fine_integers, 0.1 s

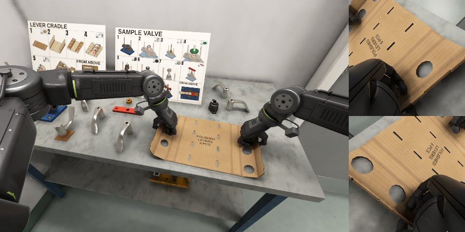R 510 -184 893, -2 -35 -94, 5 93 -35, 10, tips 14 23 91, 15 54 91, 5 36 62, -8 34 56, -18 33 50. L 505 138 896, 2 34 -94, 5 94 34, 9, tips 14 -24 90, 15 -54 90, 5 -37 62, -9 -34 55, -18 -33 50. Base. Camera 131 17 1349, 71 14 -69, 20 -98 0
50962,-18413,89320,-833,-30839,5634,984,1426,2287,9117,1458,5429,9136,547,3632,6240,-808,3356,5587,-1781,3267,5015,50537,13757,89613,786,30799,5437,918,1438,-2373,8989,1478,-5444,8986,512,-3659,6201,-855,-3411,5546,-1760,-3334,5014,0,0,0

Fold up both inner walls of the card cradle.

51002,-18307,88998,-808,-30809,5672,827,1462,2791,8909,1276,6074,9427,545,3634,6250,-809,3356,5594,-1732,3275,4936,50624,13494,88996,794,30765,5696,1154,1361,-2971,8415,1082,-7116,9680,508,-3662,6213,-858,-3407,5551,-1730,-3339,5024,-2,-3,-4
